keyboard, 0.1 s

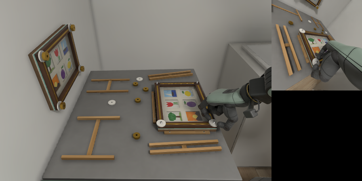R 256 496 483, -1 100 2, -61 -2 79, 13, tips 22 34 129, 23 77 130, 8 54 76, -13 51 67. Base. Camera 1306, -2 58 81, 100 4 0

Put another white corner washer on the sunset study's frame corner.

> thumb 1 -1 0 index 0 2 0
